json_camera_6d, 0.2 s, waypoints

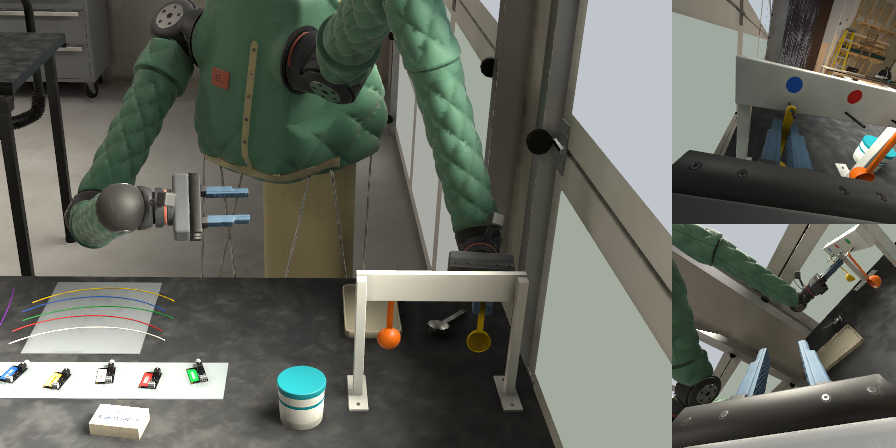R -166 -32 1563, 98 -2 19, 9 93 -36, 40. L 240 134 1443, -10 56 -82, -99 -6 8, 9. Camera 900, 2 -90 -43
{"right": {"position": [-0.166, -0.032, 1.563], "rotation": [0.167, -0.368, -0.915, 0.091, 0.930, -0.357], "gripper": 0.040}, "left": {"position": [0.240, 0.134, 1.443], "rotation": [0.003, -0.828, -0.561, -0.995, -0.060, 0.083], "gripper": 0.009}}

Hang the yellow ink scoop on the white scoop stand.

{"right": {"position": [-0.166, -0.032, 1.563], "rotation": [0.167, -0.368, -0.915, 0.093, 0.930, -0.357], "gripper": 0.040}, "left": {"position": [0.240, 0.135, 1.442], "rotation": [0.000, -0.828, -0.561, -0.995, -0.057, 0.084], "gripper": 0.000}}
